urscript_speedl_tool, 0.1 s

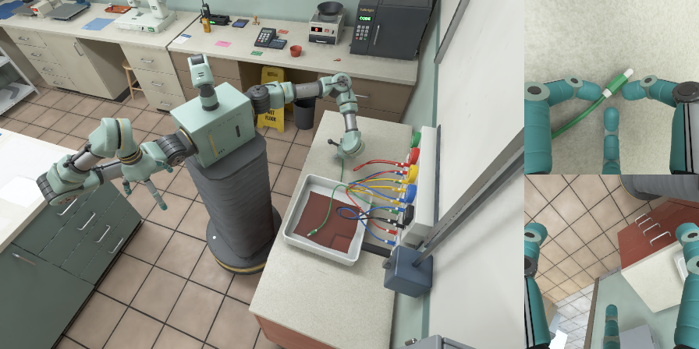R -398 690 494, 0 100 0, 100 0 8, 142, tips 0 -82 147, 71 41 147, -71 41 147. L 328 1114 973, -1 82 57, -2 -57 82, 26, tips 0 21 132, 18 -11 132, -18 -11 132. Base. Camera 1132, -6 79 61, 100 8 0

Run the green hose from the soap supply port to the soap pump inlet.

speedl(in_tool([0.000, 0.000, 0.000, 0.00, 0.00, 0.00]), a=5) # right
rq_move(0) # right
set_thumb([0.000, 0.000, 0.000]) # right
set_index([0.000, 0.000, 0.000]) # right
set_middle([0.000, 0.000, 0.000]) # right
speedl(in_tool([0.001, -0.014, 0.017, 0.00, 0.00, 0.00]), a=5) # left
rq_move(207) # left
set_thumb([0.000, 0.000, 0.000]) # left
set_index([0.000, 0.000, 0.000]) # left
set_middle([0.000, 0.000, 0.000]) # left
set_base([0.000, 0.000, 0.00])
